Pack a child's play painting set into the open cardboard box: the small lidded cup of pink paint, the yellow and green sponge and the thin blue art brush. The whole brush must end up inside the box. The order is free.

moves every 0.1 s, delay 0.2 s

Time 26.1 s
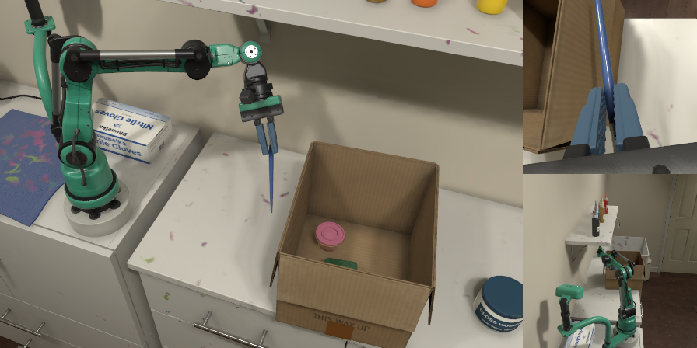C545 R511657419523580444404527498007

R534498484506497494500
R520501491
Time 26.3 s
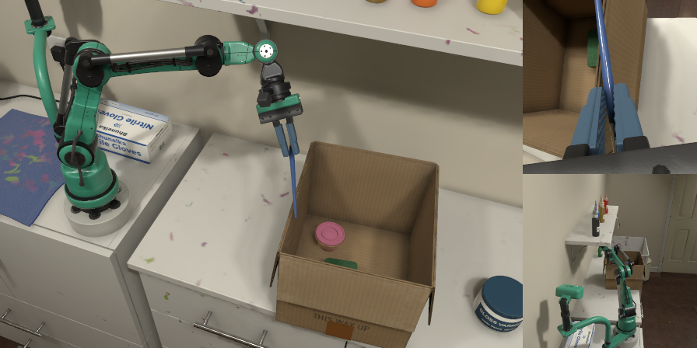C545 R520654414528581449405532498007

hold
R501500500500500499500
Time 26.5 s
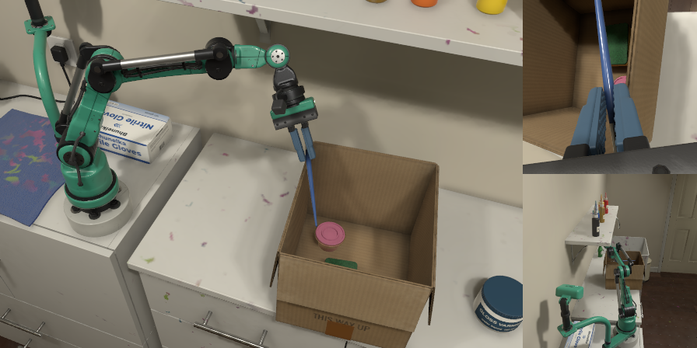C545 R525654412531582452406535498007

hold
hold
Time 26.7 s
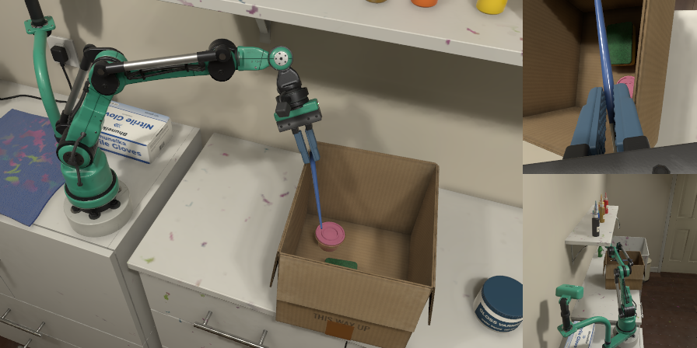C545 R525654412532582452407535498007

R515505494504499498500
R530510487507497495500
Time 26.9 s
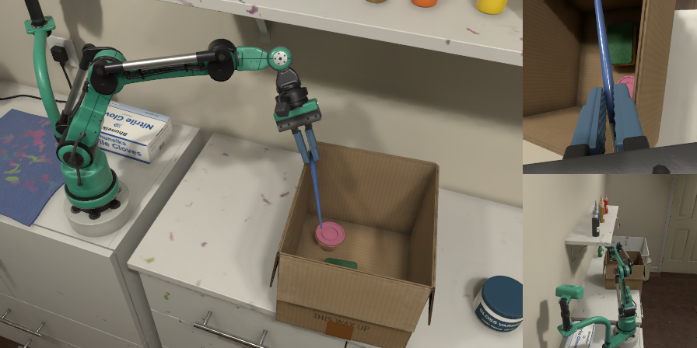C545 R525654412532581452407536498007

R540517482510496492500
R544525480512495490500
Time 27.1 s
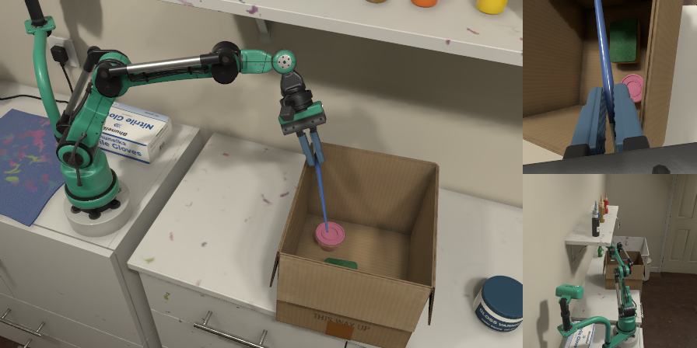C545 R531656409535583456408538498007

R542534481512495491500
R535541485512495493500
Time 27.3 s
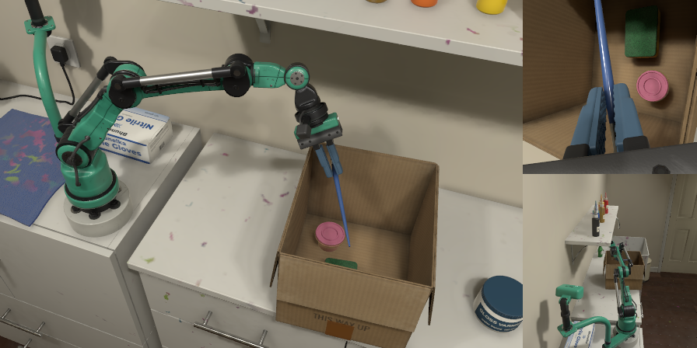C545 R540661405542584465411545499007

R527549490512496496500
R519553494511496499500
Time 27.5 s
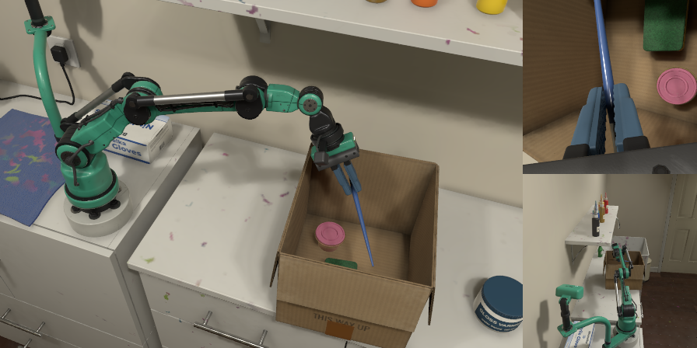C545 R548670402548584474413549500007

R511550498509497501500
R506543501508497502500
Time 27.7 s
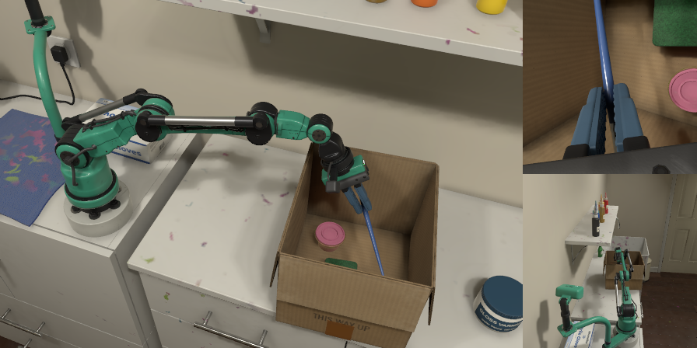C545 R552681400549585482414550501007

R502533502506498502500
R500522502503498501514
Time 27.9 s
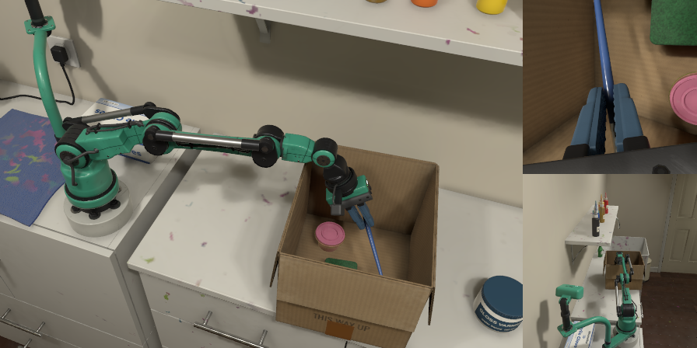C545 R553691400549587488413549503007

R500512501
hold
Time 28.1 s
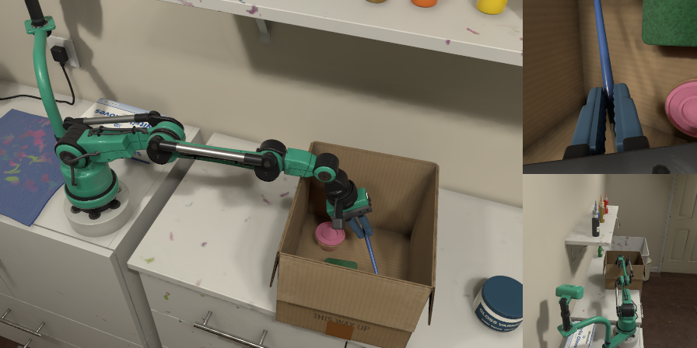C545 R553696401548587491413549503007

hold
hold
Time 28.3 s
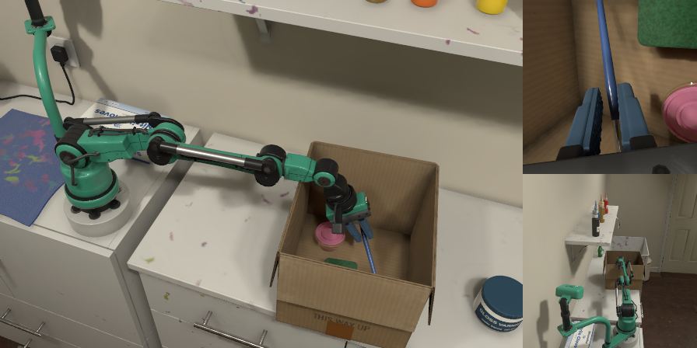C545 R554697401548587491413549502021

hold
hold
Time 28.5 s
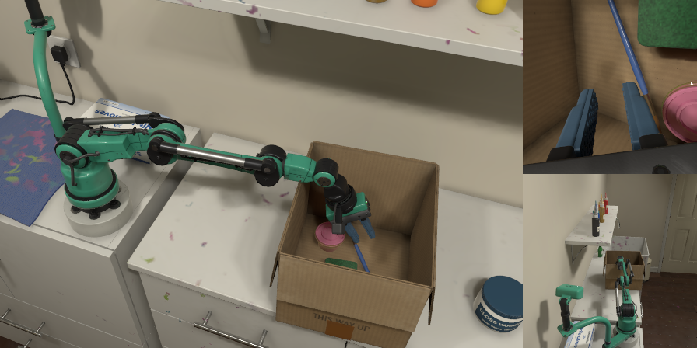C545 R553697401548587491413548502021

hold
R499485498495493500500
